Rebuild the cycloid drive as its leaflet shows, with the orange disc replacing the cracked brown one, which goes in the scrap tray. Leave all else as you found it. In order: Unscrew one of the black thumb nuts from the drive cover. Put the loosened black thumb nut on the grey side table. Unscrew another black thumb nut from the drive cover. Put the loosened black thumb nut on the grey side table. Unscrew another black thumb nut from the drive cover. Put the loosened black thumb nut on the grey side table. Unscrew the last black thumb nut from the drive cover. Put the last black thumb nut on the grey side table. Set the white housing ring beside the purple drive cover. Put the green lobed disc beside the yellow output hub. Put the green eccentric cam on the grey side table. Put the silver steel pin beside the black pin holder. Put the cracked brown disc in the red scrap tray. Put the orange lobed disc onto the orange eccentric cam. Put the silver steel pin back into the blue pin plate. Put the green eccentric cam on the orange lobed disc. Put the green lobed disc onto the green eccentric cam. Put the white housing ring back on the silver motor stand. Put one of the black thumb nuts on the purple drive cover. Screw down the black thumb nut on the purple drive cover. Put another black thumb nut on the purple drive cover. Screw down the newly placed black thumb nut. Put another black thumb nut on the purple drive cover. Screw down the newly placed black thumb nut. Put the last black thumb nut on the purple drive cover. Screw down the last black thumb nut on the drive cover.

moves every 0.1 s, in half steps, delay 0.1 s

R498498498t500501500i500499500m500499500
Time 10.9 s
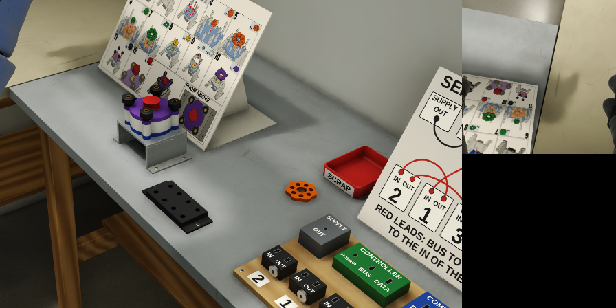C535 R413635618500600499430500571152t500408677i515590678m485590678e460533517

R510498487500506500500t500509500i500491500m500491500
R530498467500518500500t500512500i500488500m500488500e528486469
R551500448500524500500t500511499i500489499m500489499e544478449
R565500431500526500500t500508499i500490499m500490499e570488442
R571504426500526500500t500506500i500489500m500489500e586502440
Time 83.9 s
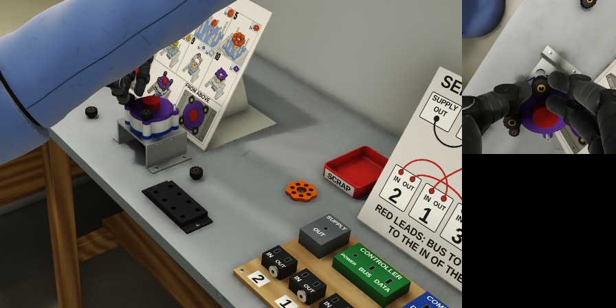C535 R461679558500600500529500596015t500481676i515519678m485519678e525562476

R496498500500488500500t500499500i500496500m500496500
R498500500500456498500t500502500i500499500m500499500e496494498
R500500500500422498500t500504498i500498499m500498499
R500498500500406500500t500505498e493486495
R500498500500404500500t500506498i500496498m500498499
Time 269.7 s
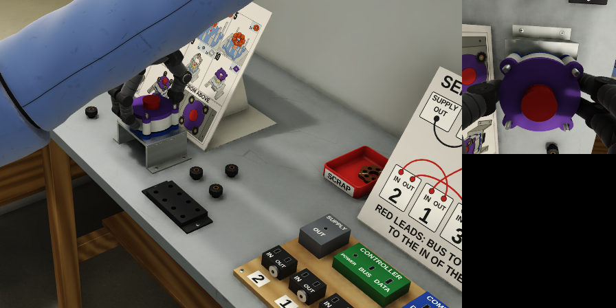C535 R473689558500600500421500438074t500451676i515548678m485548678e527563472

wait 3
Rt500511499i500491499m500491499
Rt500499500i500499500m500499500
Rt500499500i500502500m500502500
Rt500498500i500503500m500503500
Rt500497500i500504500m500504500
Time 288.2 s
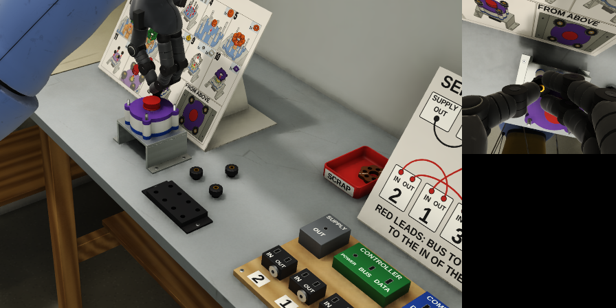C535 R474678569500600500570500429000t500490674i515512678m485513678e507538477

R498502502500600500500t500501499i500496498m500494497
R500502502500598500500t500499500i500498499m500496498e526532503
R500502502500598500500
R500502502500600500500t500501500i500497499m500495498e524530501
R500502500500600500500t500504499i500494498m500492497
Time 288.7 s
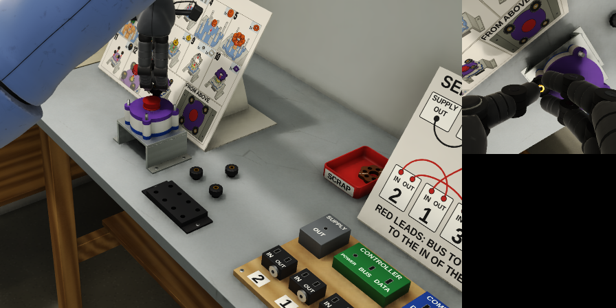C535 R474678569500600500486500401000t500490674i515512677m485513678e513545476

R500502500500598500500t500506498i500493497m500490496e522530501
R500502500500598500500
R500502498500600502500t500505498m500491496e522530499
R502502498500600502500i500494498m500491497
R500502498500600500500t500504499m500492497
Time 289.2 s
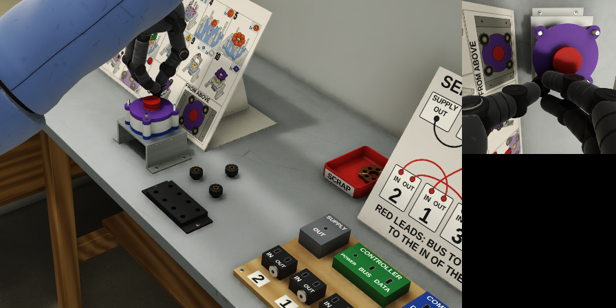C535 R474678569500600500413500451000t500490674i515512677m485513678e518552476

R500502496500600500500e518530502
R500502496500600500500t500503499i500495498
R498502496498600500500t500501499i500496498m500493497e516526502
R498502496498598500500t500499500i500498499m500495498
R498502496500598500500t500498501m500496498e514524502
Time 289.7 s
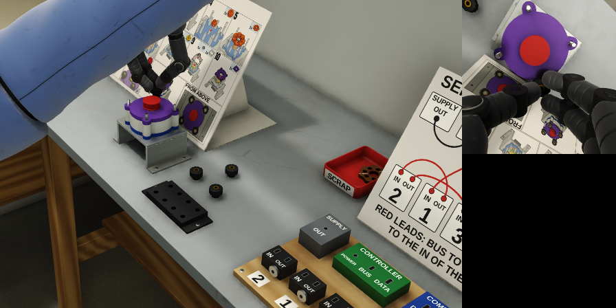C535 R474678569500600500408500540000t500491674i515513678m485513678e523558476

R498502496500600500500t500500501i500497499m500495498
R497502496500598500500t500502499i500495498m500492497e514526502
R496502498500596500500m500492497
R496502498498596500500t500501500i500495498m500493498e511524505
R496502498498596502500m500493497
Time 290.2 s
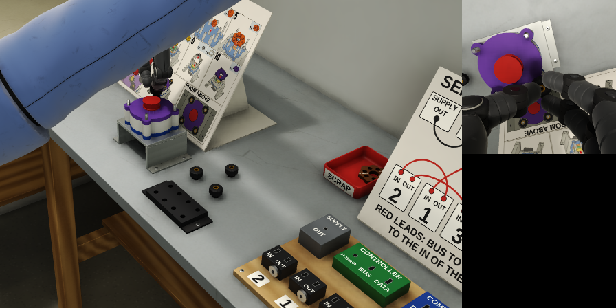C535 R474678568500600501475499597000t500491674i515513678m485513678e526564476

R496502498500592500500t500503499i500494498m500491497e512522503
R496502498500564500500t500502499m500492497
Ri500495498m500493497
Rt500501500i500496498m500493498
R498502496
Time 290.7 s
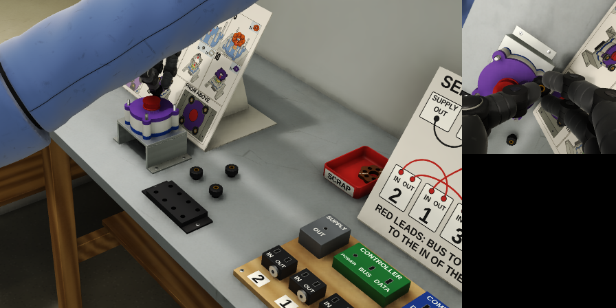C535 R474678568500600501537500593000t500491674i515513678m485513678e527567477

hold
R498500496498500500500t500499501i500497499m500495498e496496500
R498498496498494500500t500494502i500501500m500500499e490480497
R498496496500468500500t500490502i500505500m500504499e483464494
R498496498500436498500t500489503i500505500m500505500
R500498500500416498500t500491502i500505500e486478498
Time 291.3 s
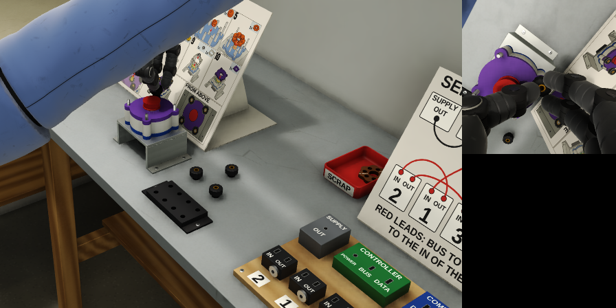C535 R474678568500600500527500596005t500487675i515515678m485514678e525562476

R500498500500410500500t500497501i500502501
R500496500500408500500e490482497
R500498500500406500500
R500498502500406498500i500499500e488480501
R500498502500408498500
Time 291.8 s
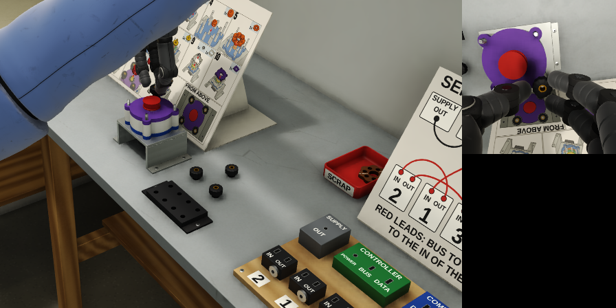C535 R474678568500600500446500584016t500480677i515519679m485518678e522556475

R498496502500412500500e498498500
R498498502500412500500
R500498504500410500500
R498496504500408498500e488482503
R496496503500404498500
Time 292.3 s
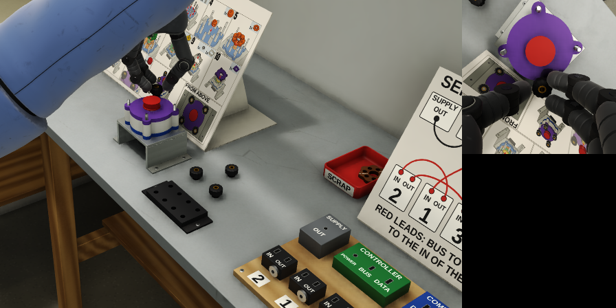C535 R475678568500600500401500514016t500480677i515518679m485518678e519553476

R496498502500402500500e484480502
R498498502500402500500
R498496502500402498500e482478502
R494498501500402500500
R494498501500402500500e482478502
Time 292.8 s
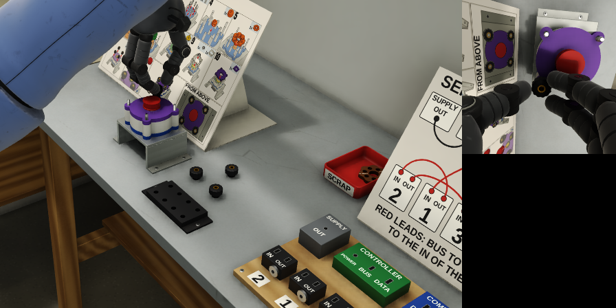C535 R475678569500600500430500429016t500480677i515518679m485518678e514546476

R496498502502402500500
R494498501502402500500e480476502
R494498499500402498500
R494496499500402498500
R496496500500402500500e478480501
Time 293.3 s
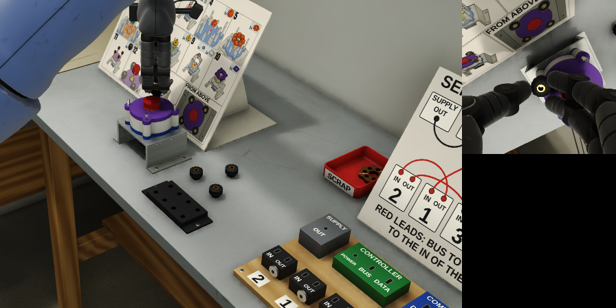C535 R474678569500600500515500401016t500480677i515518679m485518678e507539477

R496498498500402500500
R494498497500402500500
R494496497500402500500e473476503
R496498498500400500500
R496498498500400500500
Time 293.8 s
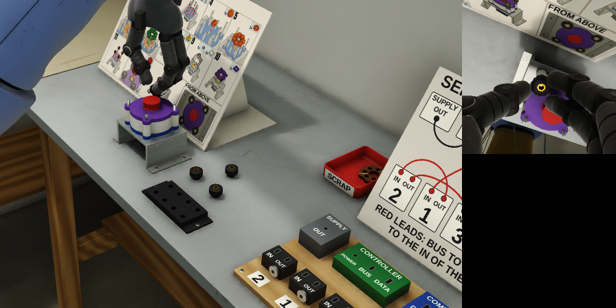C535 R473678569500600499589500454016t500480677i515518679m485518678e500532478

R498498498500402500500e473478503
R498498498502402500500
R496496498502402500500
R498498496500412498500t500506500i500495500m500495500e473482507
R500500500500450498500
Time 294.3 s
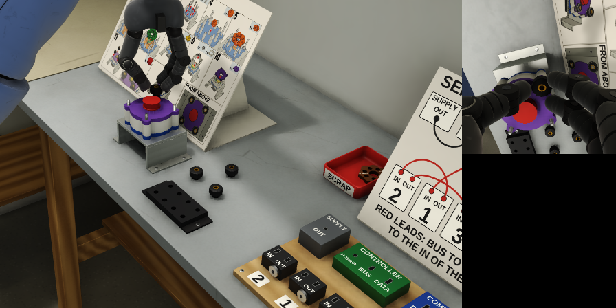C535 R473678568500600500590500544016t500480677i515518679m485518678e492526478

R498502500500490500500t500502499i500497499m500498499
R496502500500506500500t500505498i500494498m500496499
R496502500500516500500t500502500i500497499m500498500e520516500
R496500502500550500500t500505498i500495498m500497499e553540496
R498500502500582502500
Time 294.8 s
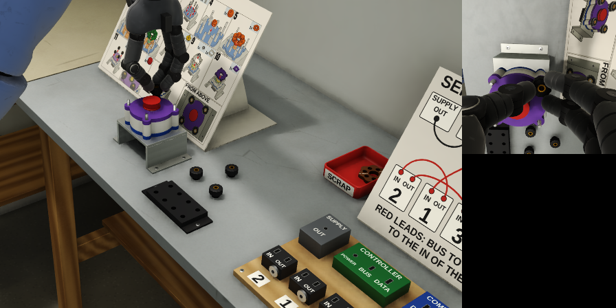C535 R473678568500600500581500558007t500485676i515515678m485514678e491525478

R498502502500596502500m500496499
R496502502498600500500t500504499i500496499
R496502502498600500500t500505499i500495499m500496499e528530503
R498502502500598500500
R498502500500598500500t500505498i500494498m500495498
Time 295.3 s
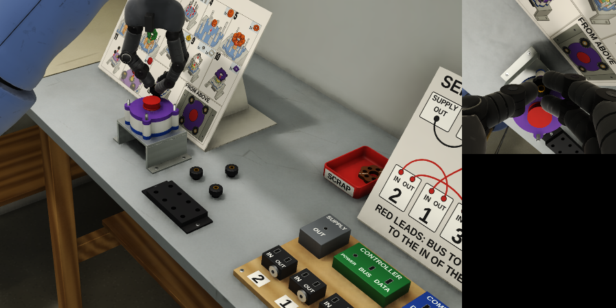C535 R473678569500600500597500478003t500488675i515513678m485513678e502534477

R498502500500600500500t500505498m500494498e528530503
R498502500498600500500t500504498i500494497m500494497
R498502502498598500500t500502499i500495498m500496498
R498502500500598500500t500501500i500496499e526530501
R500502500500600500500
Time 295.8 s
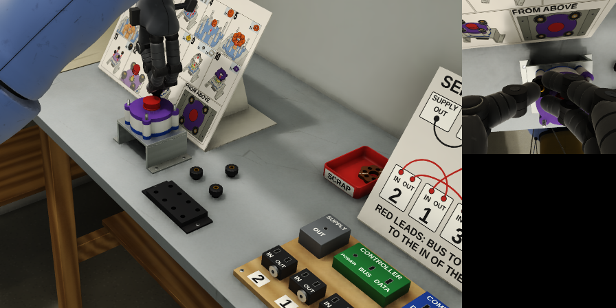C535 R474678569500600500542500409000t500490674i515512678m485513678e509541477

R500502500500600500500t500503499i500495498m500495498e524530501
R500502500500598500500t500502499
R500502500500598500500t500501500i500496499m500496499e524532501
R500502500500600502500m500497499
R500502500500600502500e522530501
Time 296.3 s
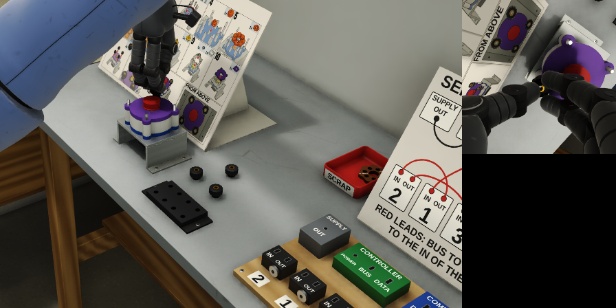C535 R474678569500600500453500412000t500490674i515512678m485513677e515548476

R500504498500598500500i500497499
R500504498500598500500t500499501i500498499m500498499
R500504498500596500500t500498501i500499499m500499499e518528500
R500504498498592500500t500497501e506510501
R498502498498590500500m500499500e504506502
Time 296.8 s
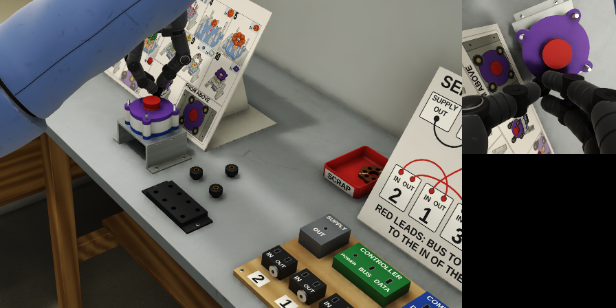C535 R474678569500600501401500483000t500491674i515513678m485513678e520554476

R498502496500594500500t500498501i500497499m500498499
R498502496500598500500t500501500i500495499m500495499e518526498
R498504496500598500500t500504499i500494498m500494498
R498504498500598500500e516526502
R498504498500600500500t500502499i500495498
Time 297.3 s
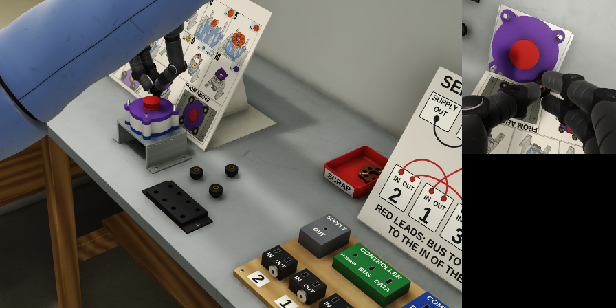C535 R474678568500600500424500565000t500491674i515512678m485514678e522558476

R496504498500600500500t500501500i500496498m500496498e516526502
R496504498500600502500t500499501i500497499m500497499
R496504498500600502500e514526502
R496504498498598500500
R496504498498572500500t500498501i500498499m500497499
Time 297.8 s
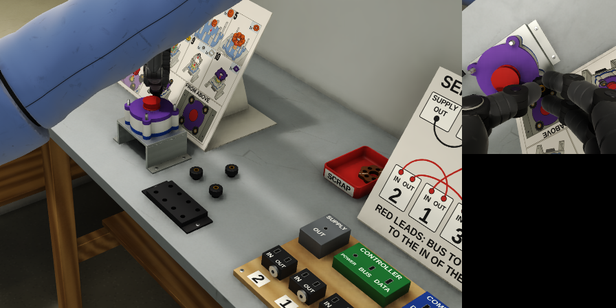C535 R474678568500600501506499600000t500491674i515513678m485514678e526563476

R498504498500534500500t500497501m500498499
Rt500496501i500499499
hold
Rt500498501i500498499m500497499
R498500498498500500500t500497502i500499500m500498500e496494502
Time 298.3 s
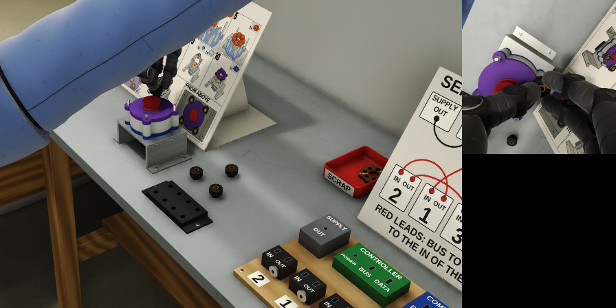C535 R473678568500600501537499593000t500491674i515513677m485514678e527566477

R498498498498496500500t500494502i500502500m500501500e490482499
R498496498500476498500t500490502i500505500m500504500e482466496
R500498496500448498500t500490502i500505500e483464494
R500498498500430500500t500493502
R500498500500418500500t500497501e490484497
